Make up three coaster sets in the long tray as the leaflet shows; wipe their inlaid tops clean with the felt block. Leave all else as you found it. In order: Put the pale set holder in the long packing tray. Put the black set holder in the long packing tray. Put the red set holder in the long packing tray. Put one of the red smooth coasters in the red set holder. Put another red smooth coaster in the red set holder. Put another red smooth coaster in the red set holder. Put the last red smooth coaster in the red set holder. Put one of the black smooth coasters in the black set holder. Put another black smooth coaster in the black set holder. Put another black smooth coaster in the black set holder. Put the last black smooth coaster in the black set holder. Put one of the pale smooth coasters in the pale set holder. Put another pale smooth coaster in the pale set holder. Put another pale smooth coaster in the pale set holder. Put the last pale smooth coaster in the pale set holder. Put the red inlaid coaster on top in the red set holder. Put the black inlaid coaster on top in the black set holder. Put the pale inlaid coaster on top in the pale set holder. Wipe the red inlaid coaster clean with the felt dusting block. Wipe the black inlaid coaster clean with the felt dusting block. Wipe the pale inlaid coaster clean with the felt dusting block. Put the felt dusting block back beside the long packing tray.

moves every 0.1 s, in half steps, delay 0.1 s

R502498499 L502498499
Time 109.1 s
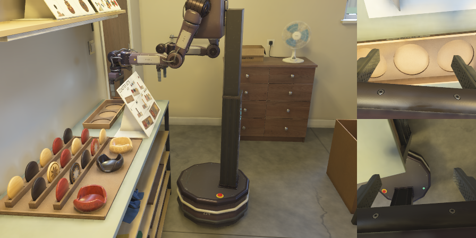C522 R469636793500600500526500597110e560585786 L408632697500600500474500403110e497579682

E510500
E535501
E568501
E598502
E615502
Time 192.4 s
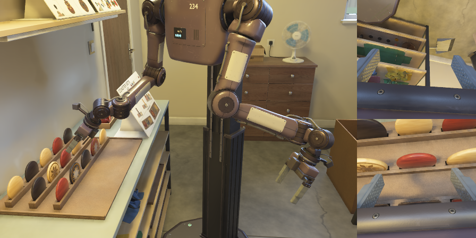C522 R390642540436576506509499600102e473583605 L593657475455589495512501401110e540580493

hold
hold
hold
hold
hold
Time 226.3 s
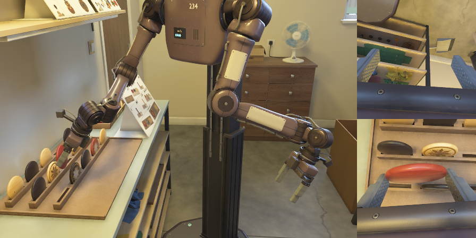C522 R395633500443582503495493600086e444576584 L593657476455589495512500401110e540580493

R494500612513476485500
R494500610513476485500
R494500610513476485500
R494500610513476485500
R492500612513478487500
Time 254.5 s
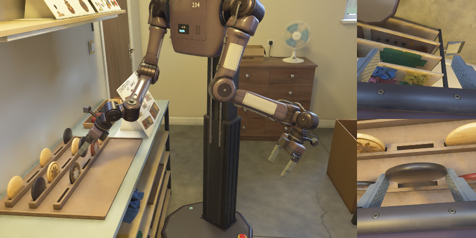C522 R400642540436577505508499600086e465582612 L597657514455589494513500401110e544580531

R464470590513478485500
R461488603515476482500
R461496605516474480500
R464500606517474482500
R468502605517474482500
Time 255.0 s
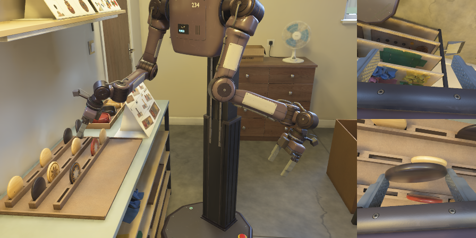C522 R391633563448585504486487598086e463582634 L597657514455589494513500401110e543580531

R472502606517474482500
R474502608517474482500
R477502611516474480500
R480502613516474480500
R481504613517474482500
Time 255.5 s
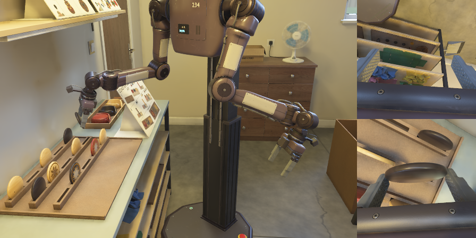C522 R383634592463593506458478588086e477584639 L597657514455589494513500401110e543580531

R485506612519474482500
R491510610518474480500
R494516612516474480500
R498520611517474482500
R500520613517474482500
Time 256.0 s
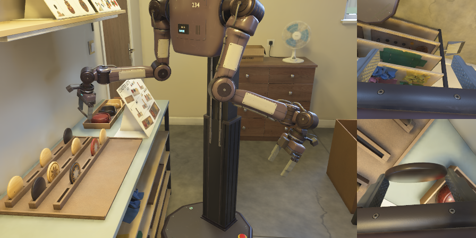C522 R379637623479597514433475570086e478584638 L597657514455589494513500401110e543580531

R502520614516474480500
R505520609516474480500
R506518611517474482500
R508516613517474482500
R514514614517474482500
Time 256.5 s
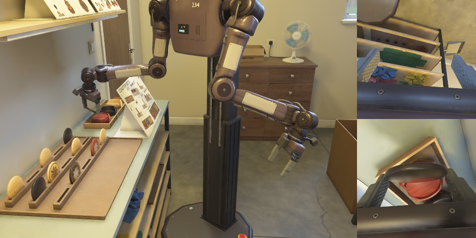C522 R379643654492596525414480547086e473582645 L597657514455589494513500401110e543580531

R516514611517474482500
R518512611517474482500
R522508610517474482500
R523506604515476482500
R522506591513478485500
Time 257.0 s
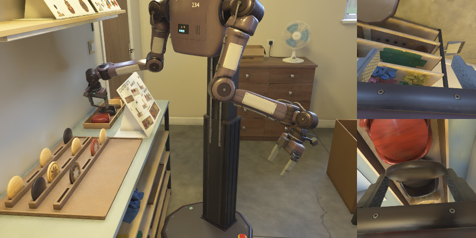C522 R383648685500592539402492521086e470577658 L597657514455589494513500401110e543580531

R516504566510484490500
R511500541507492494500
R506498517503496497500
hold
hold
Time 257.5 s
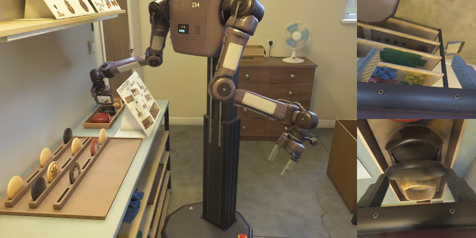C522 R386649701503588547400500507086e468572666 L597657514455589494513500401110e543580531

hold
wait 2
R504498499
R505498497
hold
hold
